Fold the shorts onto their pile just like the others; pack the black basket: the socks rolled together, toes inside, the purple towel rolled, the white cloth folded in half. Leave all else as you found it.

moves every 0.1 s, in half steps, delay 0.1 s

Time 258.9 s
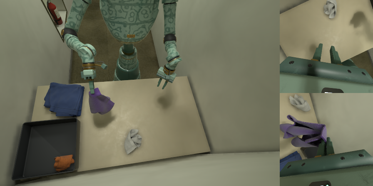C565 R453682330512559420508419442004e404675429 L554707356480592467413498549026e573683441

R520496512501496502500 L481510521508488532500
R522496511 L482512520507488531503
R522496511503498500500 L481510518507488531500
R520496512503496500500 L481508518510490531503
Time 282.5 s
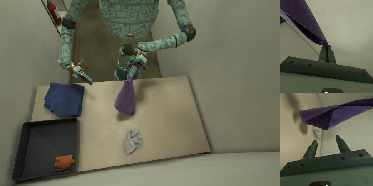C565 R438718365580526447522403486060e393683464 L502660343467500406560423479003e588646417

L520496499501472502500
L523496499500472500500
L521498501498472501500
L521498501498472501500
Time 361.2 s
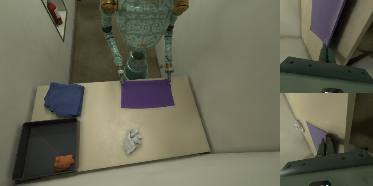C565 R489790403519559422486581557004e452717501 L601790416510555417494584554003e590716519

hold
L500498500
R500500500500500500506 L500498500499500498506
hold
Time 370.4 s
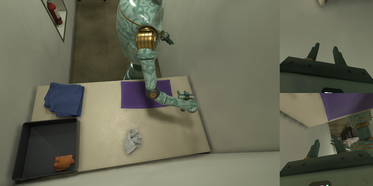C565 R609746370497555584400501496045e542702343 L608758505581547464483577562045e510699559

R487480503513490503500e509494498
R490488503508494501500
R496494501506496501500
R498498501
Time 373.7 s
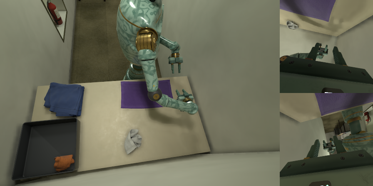C565 R606748371490547588401500489045e544703338 L603748410510547412599500511045e548729510

R498550501e504528486 L498548501e503542503
R500540500e501530489 L500542500e501540502
R500538500e501530489 L500538500e501540502
R499538498e501532489 L500540500e501542502
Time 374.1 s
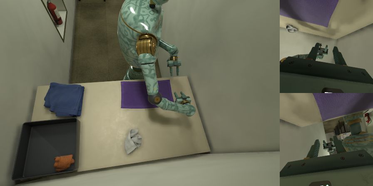C565 R606757371490547588401500489045e544707336 L603757410510547412599500511045e548736511

R500538500e501532489 L498540501e501542502
R500538500e501532489 L498538501e501542502
R500540500e502534490 L498540501e501542502
R498540501e502532490 L500538500e501542502
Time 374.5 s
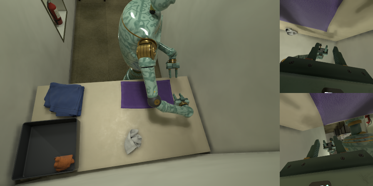C565 R606766370490547588401500489045e545714333 L602766410510547412599500511045e548745511

R500538500e502530490 L500540500e501540502
R500538500e502530490 L500540500e501540502
R500528500e501526486 L500530500e501540502
R498518501e497518484 L500516500e500534500
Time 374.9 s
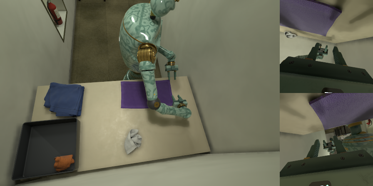C565 R606775370490547588401500489045e545721331 L603775410510547412599500511045e549754511

Re500504490 L500504500499500498500
hold
R500498500
hold
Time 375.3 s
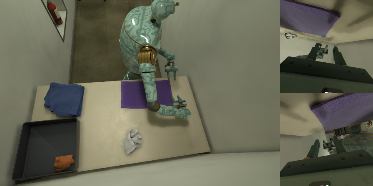C565 R606777370490547588401500489045e545723329 L603777410510547412599500511045e549758511

hold
R497518500 L496518501501500502500
R493534498497500500500 L490536500503500500500
R493540498 L490544500503500500500
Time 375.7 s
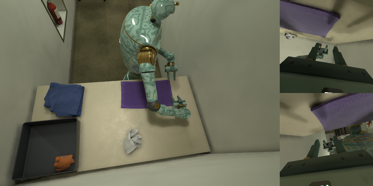C565 R606778370490547588401500489045e545724330 L602778410510547412599500511045e548758511

R493540498497500500500 L490544500503500500500
R493542498497500500500 L490544500504500502500
R495538497497500500500 L490540500
R496524498497500500500 L494524499
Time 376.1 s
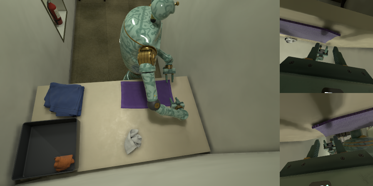C565 R605788370490549587401500489045e547728333 L600789410509550414599501511045e547758511

hold
hold
L498500501
hold
L500502500
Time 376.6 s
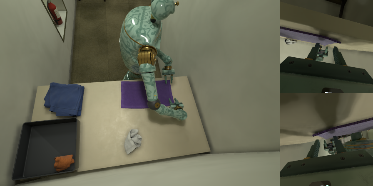C565 R605790369490550586401500489045e547728333 L599791410510550414599501511045e547758511

R500502500 L500504500
L500504500
R500502503 L498504501
R498502501 L498506501
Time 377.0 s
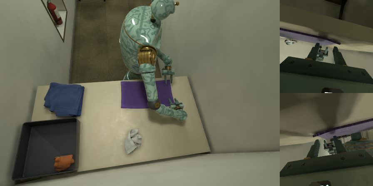C565 R605791369490550586401500489045e547728334 L599792410510550414599500511045e547758511

R500502500 L500506500
R500502500 L500504500
R500502500 L500504500
L498506501
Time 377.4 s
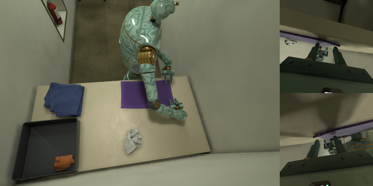C565 R605791370490550586401500489045e547729334 L599793410509550414599501511045e547758511

L500504500
R500500500 L500504500
hold
hold
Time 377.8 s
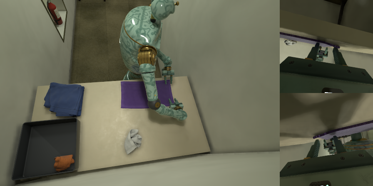C565 R605791370490550586401500489045e547729334 L599794410509549414599501511045e547758511

R498500501
R498502501
R500502500
R500504500
hold
R500502500
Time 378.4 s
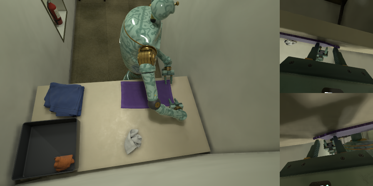C565 R605792370490550586401500489045e548729335 L599794410509549414599501511045e547758511

R500502500
R500502500
R500502500
R500502500
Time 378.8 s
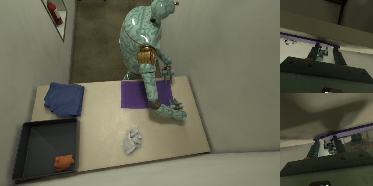C565 R605793370490550586401500489045e548729335 L599794410509549414599501511045e547758511

hold
hold
R500502500
L498504501
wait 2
R500504500 L500506500
hold
R500502500499500498494 L498504501502500499493
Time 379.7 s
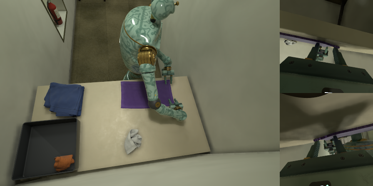C565 R605793370490549586401500489045e548730335 L599794410510549413599501511045e547758511

hold
L500506500
R500504500
R500504500500500500493 L500506500503500500495
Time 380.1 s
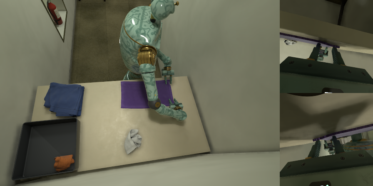C565 R605793370490550586401500489039e548729335 L599794410510549413599501511039e547758511

hold
hold
L501504502
R500502500499500498495 L501504502502500499494
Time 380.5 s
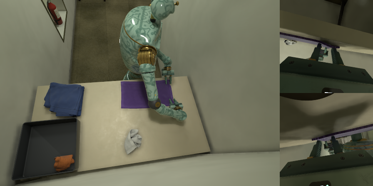C565 R605793370490549587401500489033e548730335 L599794410509549414599501511034e547758511

hold
L500506500
R500504500
R500504500498500501493 L500506500502500499494
hold
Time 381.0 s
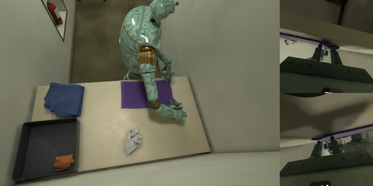C565 R605793370490549586401500489028e548730335 L599794410510549413599501511028e547758511

R500502500499500498500
hold
R500504500500500500495 L501504502503500500494
R501504502500500500500
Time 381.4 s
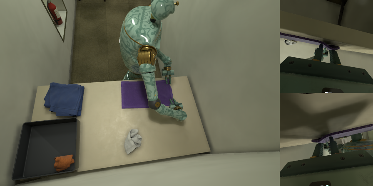C565 R604793370490550586401500489021e548729335 L599794410510549413599501511022e547758511

L503506500
hold
R500502500499500498493 L500506500502500499494
hold
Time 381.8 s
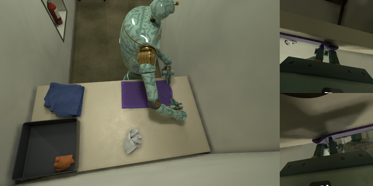C565 R604793370490549586401500489011e548730335 L599794410509549414599501511013e547758511

R500504500
hold
R500504500498500501497 L501506502503500500495
R500504500498500501497
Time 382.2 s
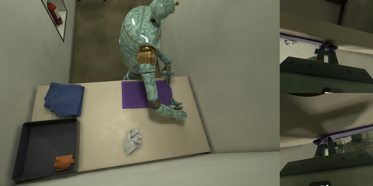C565 R605793370491549586401500489008e548729335 L599794410510549413599501511008e547758511

hold
hold
hold
hold
R500502500
hold
R498504501
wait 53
R500504500500500500497 L498506501502500499497
hold
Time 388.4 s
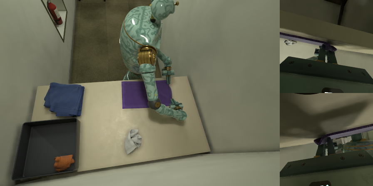C565 R605793370490550586401500489008e548729335 L599794410510549414599501511008e547758511

hold
hold
R498504501497500500497 L498506501503500500497
hold
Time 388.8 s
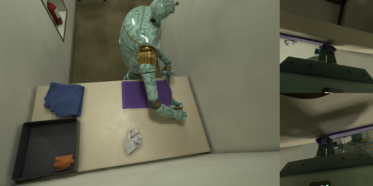C565 R605793370491549586401500489005e548730335 L599794410510549414599500512005e547758511

R498504501500500500500
hold
hold
R492492499503492487500 L493494501500508487500
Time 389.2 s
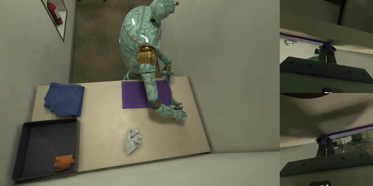C565 R605793370491549587401500489005e548730335 L599794410510549414599500512005e547758511

R486478499508484475500 L487480500497516474500
R486470499513482471500 L486470499493518469500
R486468499514482470500 L484468500492518468500
R484470500516484469500 L483470498490516466500
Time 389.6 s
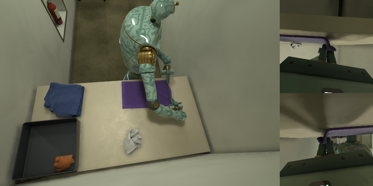C565 R602788369490545589404518480004e546729334 L597790410509545411598482502005e548758515

R486472499516486469500 L484474500492514465500
R485476497514486470500 L486476499493514467500
R486476499514486470500 L486478499493514467500
R487478500514486470500 L487476500493514467500
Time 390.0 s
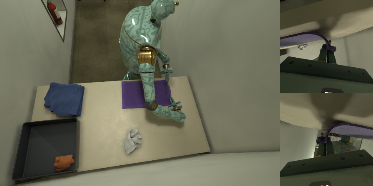C565 R599783369490538592413542473004e542728332 L594784409510538408591458493004e548758520

R489478499513488469500 L487476500493512467500
R487478497512488467500 L489478499495512465500
R487480497512488467500e485514507 L489480499498512466500
R490482498510488468500e484522516 L490482500499510467500
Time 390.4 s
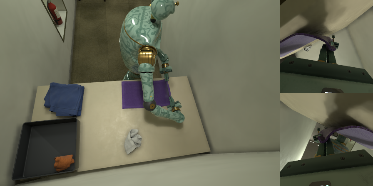C565 R596778368489532594429563470004e539728332 L591779409510531406576436487004e551757524

R493486501510490468500e487524519 L491486502498510466500
R493490501507490468500e491516515 L492490499500512466500
R494494499506490466500e493512511 L494494499502510467500
R496496498506488466500 L496496501502510467500
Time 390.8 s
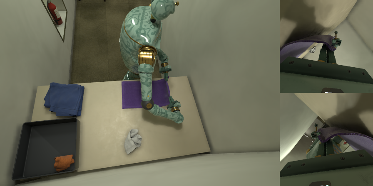C565 R595775368489529595449580470004e536733335 L590776409510529405556419482004e553757526

R494498499504488468500 L496498501503510466500
R497498500503490466500 L496498501503510466500
R497500500503490466500 L496500501503510466500
R494500499503490466500 L496500501503510466500
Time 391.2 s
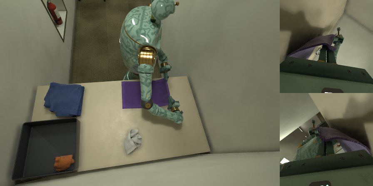C565 R594775368489528595473591470004e535735337 L589776409510528405533409477004e556756528

R494500499503490466500 L496500501503510466500
R496500498503490466500 L496500501503510466500
R497498500503490466500e499512514 L496500501503510466500
R497500500504490468500 L496500501504510468500
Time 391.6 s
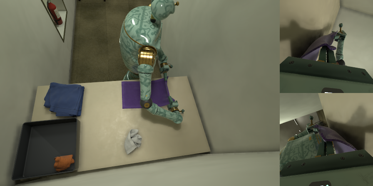C565 R593775368489528595499596471004e534736338 L588776409510528404507404473004e559755530

R497500500504490468500 L496500501506510466500
R496500498503490466500 L497498500505510465500
R496498498503490466500e496502498 L496498501503510466500
R497498500503490466500 L496498501503510466500
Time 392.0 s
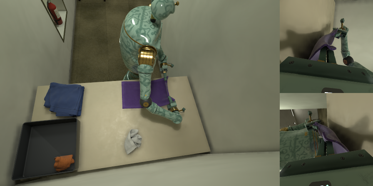C565 R593775368489528595525594475004e534739341 L587776409510528405481406470004e562754530

R497500500503490466500e499500498 L497500503503510466500
R497500500503490466500 L497500503503510466500
R496498498504490468500 L498500501504510468500
R496498498504490468500e497498497 L497500500504510468500
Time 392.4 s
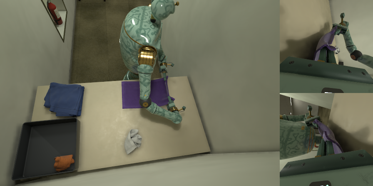C565 R592775368489528595549585480004e533739341 L587776409510528404456415471004e565754531

R497500500503490466500 L496500501503510466500
R497500500503490466500e499498498 L497498503503510466500
R497500500503490466500 L497498503503510466500
R497498497503490466500e499496496 L498500501503508466500
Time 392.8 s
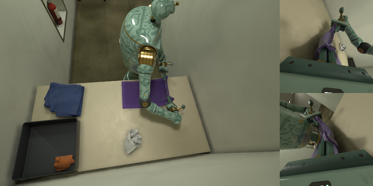C565 R591775368489528595570570487004e532739341 L586776409510528404434430473004e567753532

R496498498504490468500 L498500501504508468500
R497498500504490468500e498496494 L496500501504510468500
R497500500503490466500 L497500503503510466500
R499500498503490466500e499498498 L498500501503510466500
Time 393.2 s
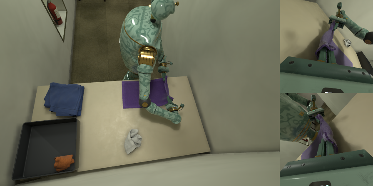C565 R591775368489528595586551495004e532739340 L586776408510528405417449476004e569752532

R499498498503490466500 L498500501504510468500
R499498498503490466500 L498500501505510465500
R497500500504490468500e499500498 L498500501503510466500
R497500500504490468500 L498498501503510466500
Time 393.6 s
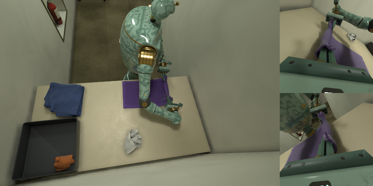C565 R590775368489528595596528503004e532739341 L585777408510528405406473482004e571752532

R499498498503490466500e499498498 L498498501503510466500
R499498498503490466500 L496498501503510466500
R499500498503490466500e499496496 L496500501503510466500
R498500501503490466500 L498500501504508468500
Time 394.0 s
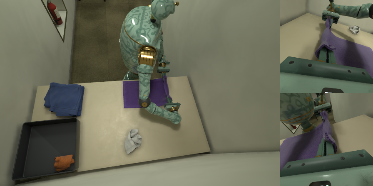C565 R590775368489528595599503511004e531739341 L585776408510528404401497489004e573751532

R499498498503490466500e499496496 L500500500505508465500
R499498498503490466500 L498498501503510466500
R499500498504490468500e499498498 L498498501503510466500
R498500501504490468500 L498500501503510466500
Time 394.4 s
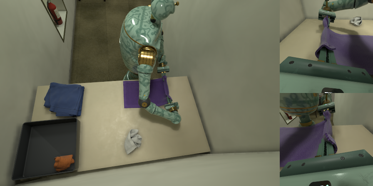C565 R590775368489528595596477518004e531738340 L585776408510528404403522496004e575750532

R499498498503492469500 L498500501503510469500
R500498500502494480500 L498498501503506482500
R500500500 L500498503502502493500
hold
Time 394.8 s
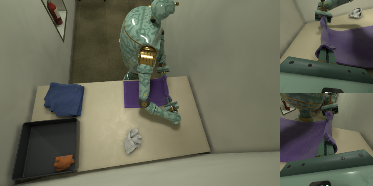C565 R590775368488528595589461522004e531739341 L585776408510528405408540502004e577750532

L500500500
R499498498500500497500 L500500500500500497500
R499496498503498485500e496496495 L498496501501502486500
R500494500504494471500e495492491 L498492501501506473500
R499494498503492466500e495492491 L498494501503508466500
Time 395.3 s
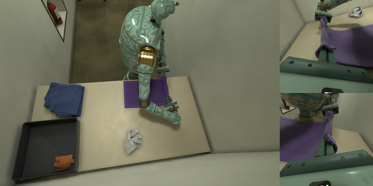C565 R590775368489528595587456523004e531739341 L585776408511528405410543503004e577750532

R499498498503490466500 L498498501503510466500
R500500500503490466500e500498497 L498500501503510466500
R500500500504490468500 L498500501503510466500
R499498498504490468500e499498498 L498498501503508466500
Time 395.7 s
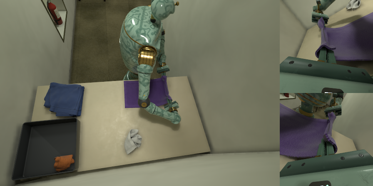C565 R590774368490528595571435527004e530738340 L584776408511527404424564510004e579749532

R500500500503490466500 L501500502505508465500
R500502500502490465500 L501502502506510466500
R500504500502490465500e500502503 L501506502506510466500
R503508500500490466500 L503508500508510465500
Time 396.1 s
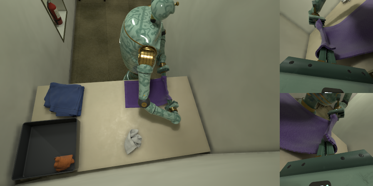C565 R590775367489528595551419529004e531739341 L584776408511528405443581517004e581748532

R504512499498490466500e504504505 L501512502509510467500
R504516499496490467500e504504505 L504514502510510468500
R506516501495488465500e504504505 L504516502513512469500
R506516501493488467500e505508512 L507516502513512469500
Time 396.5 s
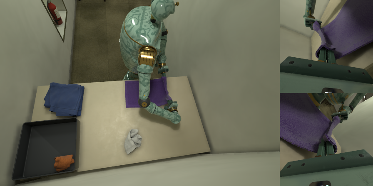C565 R591777367490531594526409533004e531740341 L585778408511531406467591526004e586746531

R507516499493488467500 L507516502513512469500
R508514501493488467500 L507516502516514469500
R508514501490486466500 L507516502517514470500
R508514501490486466500 L510514502517514470500
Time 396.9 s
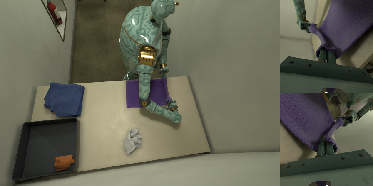C565 R592781368490538592500408538004e533742345 L587782409511538408492592537004e593742528

R508514501490484466500 L510512502517514470500
R508514501489484468500 L510512502519516469500
R510512500489484468500 L508514504517518470500
R510512500489482468500 L508514504518518472500
